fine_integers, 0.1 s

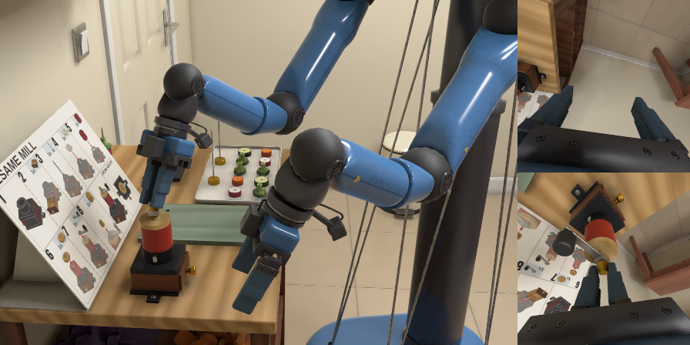R 728 -54 1045, 46 17 -87, -33 94 1, 17. L 740 262 1048, 41 -22 -88, 55 83 5, 94. Base. Camera 1151 876 1592, -52 -73 -44, -81 59 -1
72824,-5442,104457,-4449,25952,1245,1664,73980,26170,104791,7788,25450,-1215,9400,0,0,0

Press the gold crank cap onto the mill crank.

72859,-5437,104110,-4450,25945,1242,3163,73947,26168,104812,7789,25446,-1212,9400,-5,1,3
